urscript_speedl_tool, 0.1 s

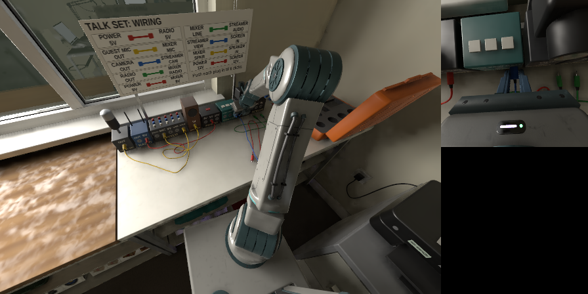R 94 497 678, -20 87 45, 91 0 41, 18. Base. Camera 547, 0 75 66, 100 0 0

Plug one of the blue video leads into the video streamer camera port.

speedl(in_tool([0.000, 0.000, 0.000, 0.00, 0.00, 0.00]), a=5)
rq_move(255)
set_base([0.000, 0.000, 0.00])
